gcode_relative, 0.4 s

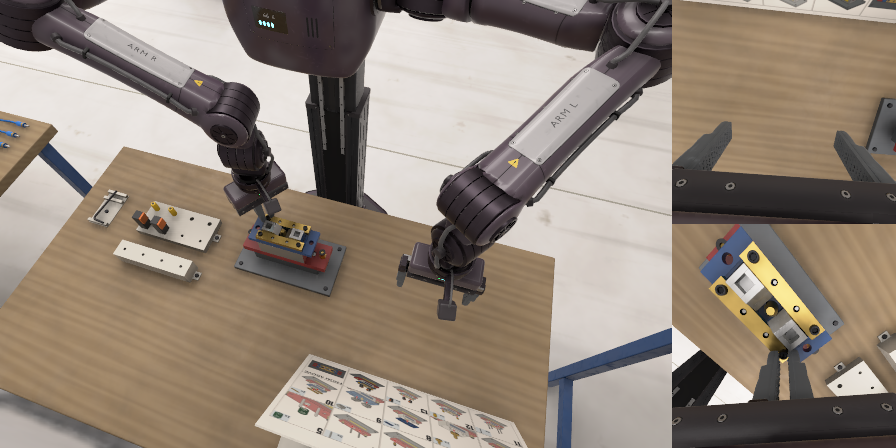R 355 -7 150, 0 0 -100, 81 -59 0, 9. L 423 362 172, 0 0 -100, 1 -100 0, 110. Base. Camera 709 287 857, -46 -18 -87, -31 95 -3

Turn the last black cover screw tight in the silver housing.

T1 G91 G1 X-2.2 Y3.8 Z-0.7 A-0.1 B0.0 C-40.5 S0.0
